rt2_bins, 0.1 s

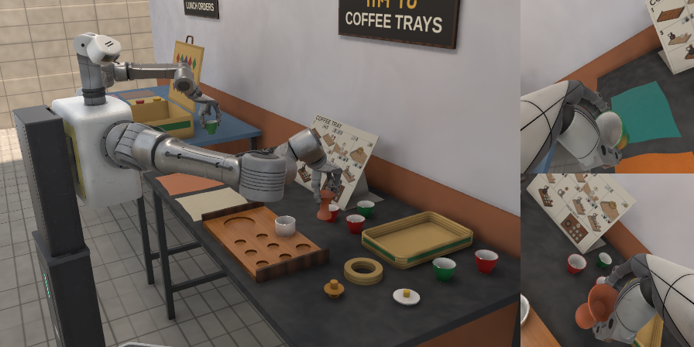R 630 -351 172, 1 -1 -100, 98 21 0, 48, tips 13 16 134, 26 80 135, 7 81 135, -11 47 60. L 638 426 244, 1 0 -100, -98 -21 -1, 49, tips 13 -17 134, 25 -82 135, 7 -83 136, -11 -47 60. Base. Camera -334 -1502 828, 50 79 -36, 84 -54 -4

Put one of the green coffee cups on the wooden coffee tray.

0 118 127 125 128 128 128 174 128 128 128 128 128 128 128 128 128 128 128 128 128 128 128 128 128 128 170 128 128 128 128 128 128 128 128 128 128 128 128 128 128 128
